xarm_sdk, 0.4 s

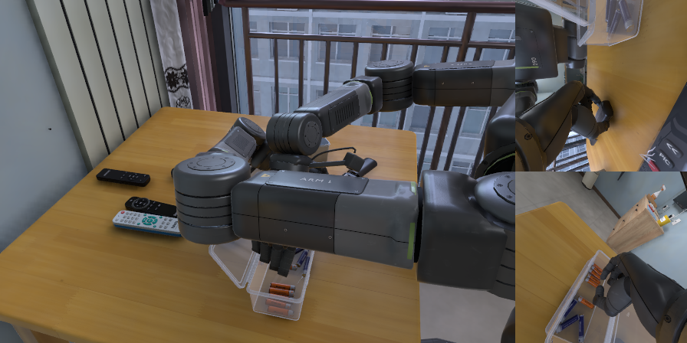R 346 229 52, 6 3 -100, -48 88 0, 4, tips 18 33 106, 18 61 108, 6 43 74, -10 40 66, -22 39 59. L 429 6 13, -5 -65 -76, 100 -8 0, 17, tips 12 -25 124, 14 -69 125, 7 -45 62, -10 -43 55, -22 -42 51. Base. Camera 54 589 573, 56 -59 -58, -75 -66 -5
right.set_servo_cartesian([345.8, 228.7, 51.7, 180.0, 4.0, -151.4])
right.set_gripper_position(40)
right.move_thumb(17.6, 32.7, 106.3)
right.move_index(18.4, 61.1, 107.8)
right.move_middle(6.5, 43.3, 74.4)
right.move_ring(-9.7, 40.2, 65.6)
right.move_little(-21.6, 39.3, 59.1)
left.set_servo_cartesian([429.1, 5.5, 12.7, 179.8, 40.6, 85.2])
left.set_gripper_position(152)
left.move_thumb(11.7, -25.1, 123.7)
left.move_index(14.4, -69.2, 125.1)
left.move_middle(6.6, -45.3, 62.4)
left.move_ring(-9.9, -43.0, 55.5)
left.move_little(-21.8, -41.7, 51.0)
base.move(0.0, 0.0, 0.0)

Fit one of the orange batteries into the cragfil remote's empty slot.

right.set_servo_cartesian([357.5, 214.2, 38.7, 178.4, 11.0, -151.1])
right.set_gripper_position(38)
right.move_thumb(17.4, 33.0, 105.7)
right.move_index(18.5, 61.1, 107.6)
right.move_middle(6.4, 43.4, 74.7)
right.move_little(-21.3, 39.2, 59.0)
left.set_servo_cartesian([428.9, 4.6, 6.6, 179.7, 40.3, 85.1])
left.set_gripper_position(21)
left.move_thumb(19.5, -64.1, 106.7)
left.move_index(22.4, -29.1, 106.2)
left.move_middle(6.7, -44.5, 63.0)
left.move_ring(-10.0, -43.2, 55.1)
left.move_little(-21.5, -41.8, 51.2)
